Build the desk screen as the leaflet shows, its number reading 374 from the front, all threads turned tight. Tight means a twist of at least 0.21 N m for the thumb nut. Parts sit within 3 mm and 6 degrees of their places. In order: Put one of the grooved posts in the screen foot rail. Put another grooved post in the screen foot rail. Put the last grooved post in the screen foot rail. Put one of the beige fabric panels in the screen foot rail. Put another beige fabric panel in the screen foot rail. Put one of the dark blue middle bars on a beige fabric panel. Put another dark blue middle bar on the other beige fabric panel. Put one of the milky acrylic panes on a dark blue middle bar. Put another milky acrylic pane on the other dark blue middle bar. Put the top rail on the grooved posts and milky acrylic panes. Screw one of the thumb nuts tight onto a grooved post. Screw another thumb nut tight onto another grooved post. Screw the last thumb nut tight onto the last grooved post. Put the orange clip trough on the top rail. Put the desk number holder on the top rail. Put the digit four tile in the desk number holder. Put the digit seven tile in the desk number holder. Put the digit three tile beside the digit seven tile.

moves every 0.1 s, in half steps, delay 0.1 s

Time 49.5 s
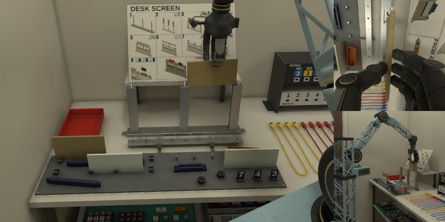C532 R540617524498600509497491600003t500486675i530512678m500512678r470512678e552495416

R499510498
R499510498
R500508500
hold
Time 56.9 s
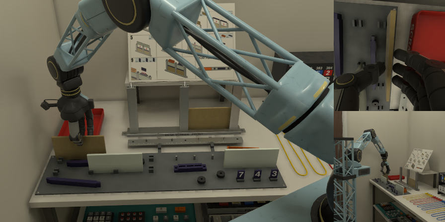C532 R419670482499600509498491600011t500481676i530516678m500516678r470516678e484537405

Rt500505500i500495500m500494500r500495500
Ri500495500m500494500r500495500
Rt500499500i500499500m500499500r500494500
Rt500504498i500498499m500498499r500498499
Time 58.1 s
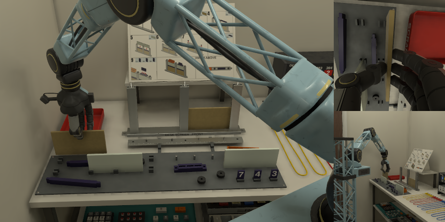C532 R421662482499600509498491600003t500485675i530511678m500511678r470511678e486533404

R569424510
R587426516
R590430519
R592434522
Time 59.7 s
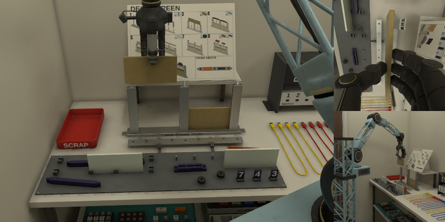C532 R486607512499600509498491600003t500485675i530511678m500511678r470511678e527497405

R520536554
R506540534
R500530520
R499514509
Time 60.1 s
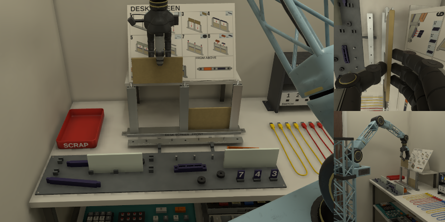C532 R490615523500600508498492600003t500485675i530511678m500511678r470511678e527505415

hold
R500500500
hold
R499500498
R500502500502500499500
R502506499
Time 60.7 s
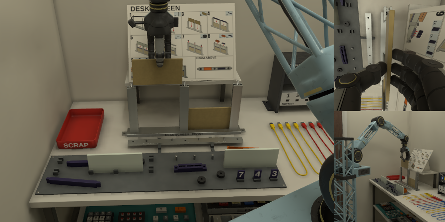C532 R490615523499600509498491600003t500485675i530511678m500511678r470511678e527505416

R502508499
R500510500
R500510500
R500510500
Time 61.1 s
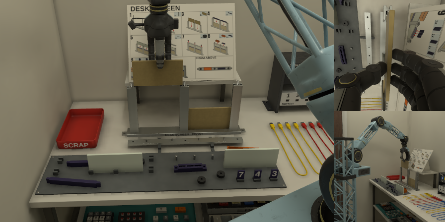C532 R490617523500600510498490600003t500485675i530511678m500511678r470511678e526506416

R500508500
R500506500
R500504500
hold
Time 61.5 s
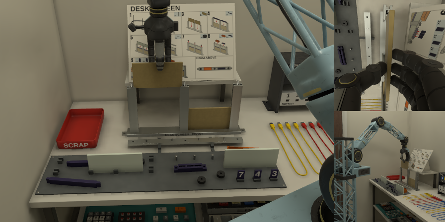C532 R490619523500600510498490600003t500485675i530511678m500511678r470511678e526506416

hold
hold
R499516498
R499536498503500501500
R499558498504500500500
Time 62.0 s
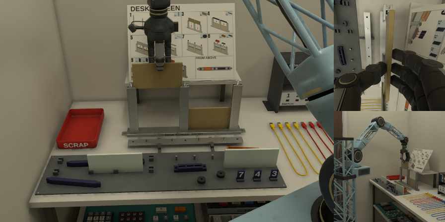C532 R490620523500600510498490600003t500485675i530511678m500511678r470511678e526507417

R501568497507500501500
R501580497509500501500
R502586499511500500500
R499588498511500500500
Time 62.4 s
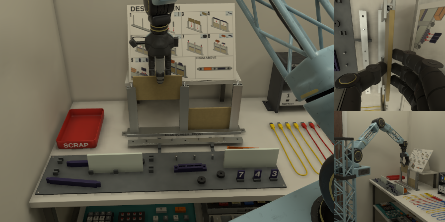C532 R490634523499599514498486599003t500485675i530511678m500511678r470511678e524510418

R501588497511500500500
R501586497509500501500
R500582500
R500572500
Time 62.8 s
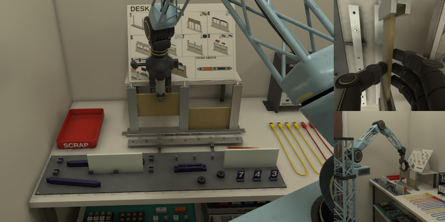C532 R490655523499598521498479598003t500485675i530511678m500511678r470511678e518518423

R500560500503500501500
R500542500
R500528500
R500512500
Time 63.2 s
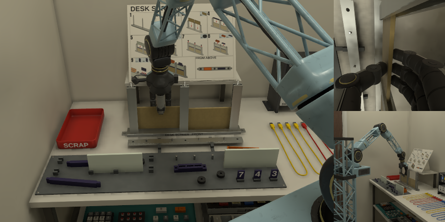C532 R490666523499598522498478598003t500485675i530511678m500511678r470511678e517523425

hold
hold
Rr500493497
Rt500508497i500495498m500495498r500495497
R502500499t500503499i500498499m500498499r500498499
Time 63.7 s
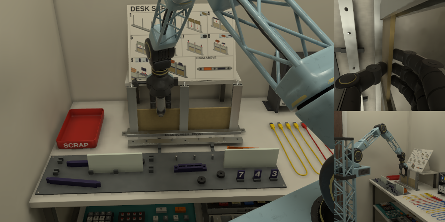C532 R489667523499598522498478598003t500485675i530512678m500511678r470511678e517523426

R502502499t500499500i500501500m500501500r500501500
hold
R500496500t500499500i500501500m500501500r500501500
R500478500t500499500i500501500m500501500r500501500
R499460498t500497500i500503500m500503500r500503500
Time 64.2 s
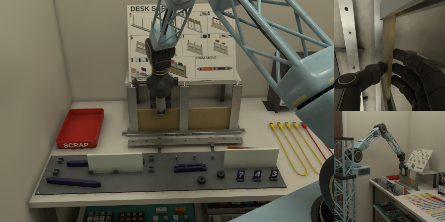C532 R490667523499598522498478598006t500483675i530513678m500513679r470513678e517523426

R497448493t500494500i500506500m500506500r500506500
R490450480497502499500
R476462458t500497501
R462474434497502499500
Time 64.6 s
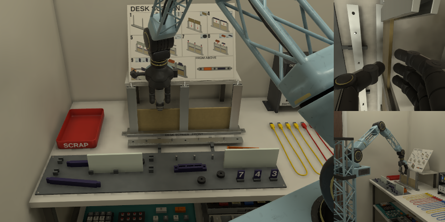C532 R488657520499598521499479598016t500479676i530519678m500518679r470518678e518518422

R450488412497504499500
R442496403497504499500
R440504402496504500500
R440508402496504500500
